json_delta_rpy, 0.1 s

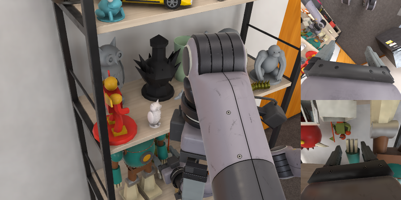R 553 -478 153, 62 -77 -16, 76 64 -15, 60. L 401 -52 586, 0 0 -100, 0 100 0, 94. Camera 385 272 968, 22 -77 -60, -96 -28 0

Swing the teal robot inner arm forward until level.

{"right": {"position": {"x": -2.2, "y": -1.6, "z": 0.3}, "rotation": {"roll": 0.0, "pitch": 0.0, "yaw": -2.5}}}
